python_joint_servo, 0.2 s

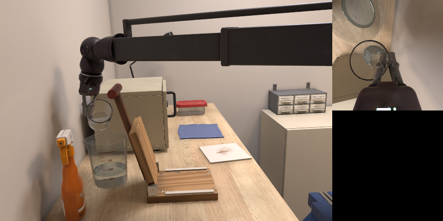R joints 31 263 280 2 -76 53, 971 -546 214, 22 -9 -97, 97 11 21, 6. Torso joints 784. Camera 722 331 434, 0 -97 -25, -100 1 -5
arm.servo_j([0.541, 0.263, 0.280, 0.032, -1.333, 0.925])
arm.gripper.move(0.006)
torso.move(0.784)

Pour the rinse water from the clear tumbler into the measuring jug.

arm.servo_j([0.514, 0.250, 0.266, -0.083, -1.230, 0.964])
arm.gripper.move(0.000)
torso.move(0.783)
